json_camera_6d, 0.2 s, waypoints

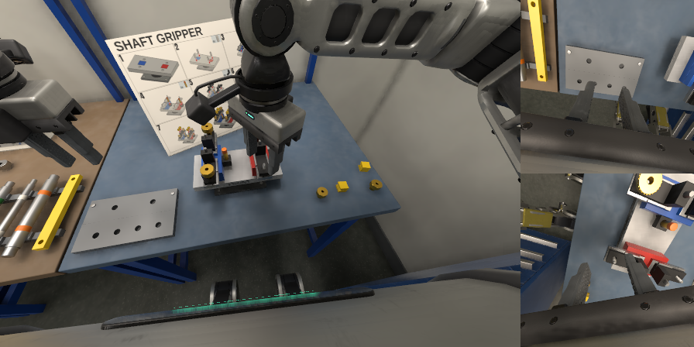R 4 -29 333, 0 58 81, -67 -61 43, 50. L -313 -27 308, 0 58 81, 99 -10 7, 36. Base. Head -6 54. Camera 421, 0 -58 -81
{"right": {"position": [0.004, -0.029, 0.333], "rotation": [-0.746, 0.540, -0.389, -0.666, -0.609, 0.431], "gripper": 0.050}, "left": {"position": [-0.313, -0.027, 0.308], "rotation": [-0.117, -0.808, 0.578, 0.993, -0.096, 0.067], "gripper": 0.036}, "base": [0.000, 0.000, 0.000], "head": [-0.100, 0.949]}

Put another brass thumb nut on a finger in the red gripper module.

{"right": {"position": [0.057, -0.024, 0.343], "rotation": [-0.807, 0.480, -0.345, -0.591, -0.658, 0.466], "gripper": 0.050}, "left": {"position": [-0.313, -0.028, 0.308], "rotation": [-0.117, -0.808, 0.577, 0.993, -0.096, 0.067], "gripper": 0.036}, "base": [0.000, 0.000, 0.000], "head": [-0.100, 0.946]}
